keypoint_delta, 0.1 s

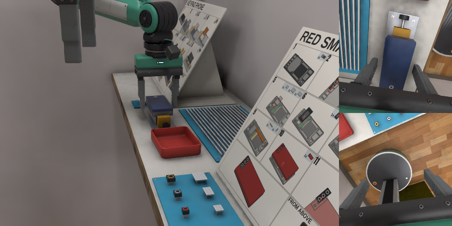R -125 99 576, 0 100 0, 2 0 -100, 110. L -28 310 966, -1 100 1, -98 0 -21, 70. Camera 356, 0 33 94, 100 0 0

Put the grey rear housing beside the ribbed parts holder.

L499500500532500506472499493
